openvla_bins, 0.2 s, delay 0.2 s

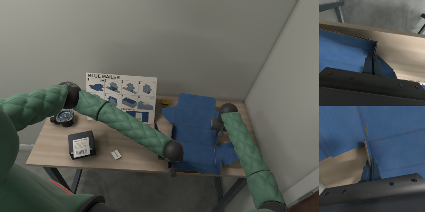R 322 160 1204, -6 63 78, -99 -14 4, 2. L 50 262 1076, -2 37 93, -99 -14 4, 2. Base. Camera 1882, 7 -66 -75

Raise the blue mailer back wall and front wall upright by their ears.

128 130 121 154 131 128 0 129 121 134 87 123 129 0 128 128 128
